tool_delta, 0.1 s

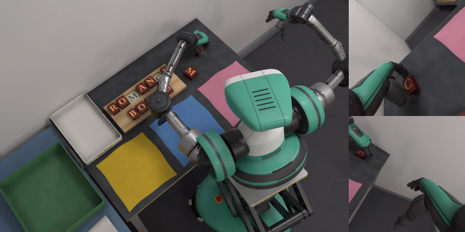R 406 1341 1078, 0 100 0, -47 0 88, 96, tips 15 -12 123, 21 106 124, 4 106 125, -13 107 122, -28 104 102. L 68 1493 1085, -11 99 12, -75 0 -66, 59, tips 15 -10 124, 24 -84 125, 7 -84 126, -10 -41 66, -21 -39 60. Base. Camera 1520, -3 90 44, 100 4 0

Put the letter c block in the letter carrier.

R500500500 L500500500500500500483t500489500i500511500m500511500r500500499l500500500 B500500500
